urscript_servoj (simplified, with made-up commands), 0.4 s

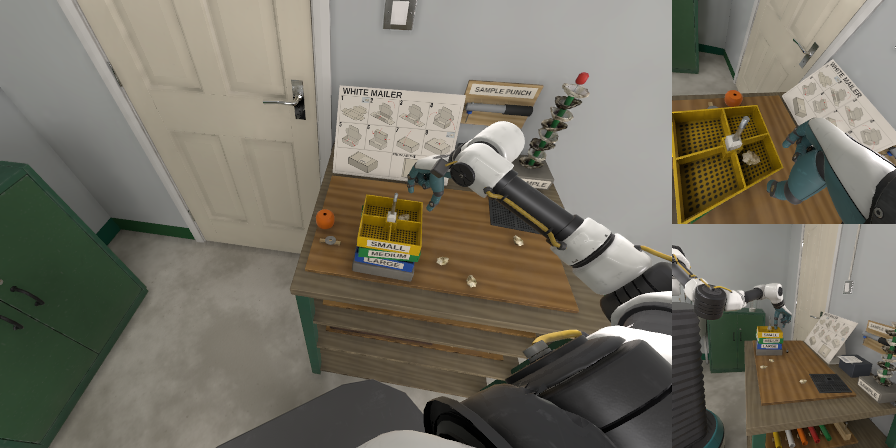R joints 1 63 110 59 -64 15, 457 -435 190, -1 7 -100, 100 8 0, 35, tips 15 13 125, 15 82 126, 6 43 74, -10 40 66, -21 39 59. Torso joints 445. Base. Head -24 49. Camera 63 -38 694, 60 -26 -76, -41 -91 0
servoj([0.0255, 1.1021, 1.9225, 1.0365, -1.1131, 0.2702])
rq_move(162)
set_thumb([0.015, 0.013, 0.125])
set_index([0.015, 0.082, 0.126])
set_middle([0.006, 0.043, 0.074])
set_ring([-0.010, 0.040, 0.066])
set_little([-0.021, 0.039, 0.059])
set_torso([0.445])
set_base([0.000, 0.000, 0.0000])
set_head([-0.4185, 0.8543])

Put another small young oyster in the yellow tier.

servoj([-0.0758, 0.9571, 2.0192, 0.3780, -1.2610, 0.4239])
rq_move(153)
set_thumb([0.015, 0.010, 0.125])
set_index([0.015, 0.084, 0.126])
set_middle([0.006, 0.044, 0.074])
set_little([-0.021, 0.040, 0.059])
